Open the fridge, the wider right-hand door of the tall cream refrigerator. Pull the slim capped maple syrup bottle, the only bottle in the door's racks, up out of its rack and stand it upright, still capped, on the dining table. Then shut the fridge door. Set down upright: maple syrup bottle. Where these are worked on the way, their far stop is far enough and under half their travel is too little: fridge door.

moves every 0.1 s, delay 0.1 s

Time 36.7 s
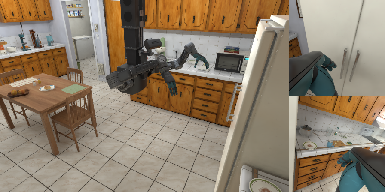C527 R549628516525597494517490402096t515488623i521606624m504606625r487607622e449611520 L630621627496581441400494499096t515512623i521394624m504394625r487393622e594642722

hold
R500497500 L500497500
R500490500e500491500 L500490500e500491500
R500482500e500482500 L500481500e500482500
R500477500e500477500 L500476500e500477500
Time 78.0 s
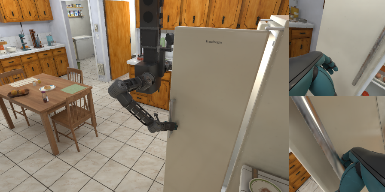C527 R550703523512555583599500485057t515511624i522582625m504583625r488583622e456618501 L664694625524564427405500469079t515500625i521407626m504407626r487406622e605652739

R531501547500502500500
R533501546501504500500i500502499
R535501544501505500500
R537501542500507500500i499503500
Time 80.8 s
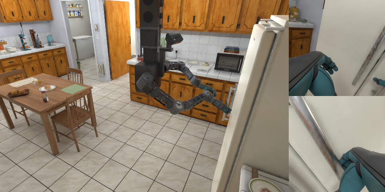C527 R686700574583554514516500401058t515511624i521584625m504583625r488583622e563679545 L664695625524564427405500469079t515500625i521407626m504407626r487406622e605652739

R518499494500508500500i500500501e517480519
R516499494499506500500i500498500e514481517
R513499495500505500500e511485516
R507499498500504500500i500499500e505490510
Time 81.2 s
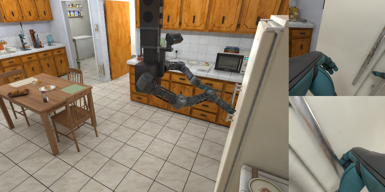C527 R693699571584554504505500400057t515511624i520582625m504583625r488583622e571671553 L664695625524564427405500469079t515500625i521407626m504407626r487406622e605652739

Re502496505
R503499499
Ri502505501
hold
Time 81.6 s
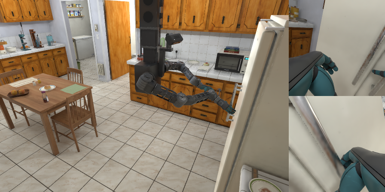C527 R694699571584554501501500400055t515511624i520579625m504583625r488583622e572669556 L664695625524564427405500469079t515500625i521407626m504407626r487406622e605652739

Ri503506501
Ri503507500 L502499499
hold
Ri503508500
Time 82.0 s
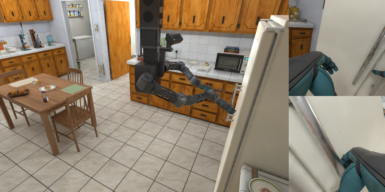C527 R694699571584554501501500400056t515511624i520580625m504583625r488583622e572669557 L664695625524564427405500469079t515500625i521407626m504407626r487406622e605652739

L502499500
Ri504509501
hold
R497497498t500492500i504518500m500508500r500508500e498500489
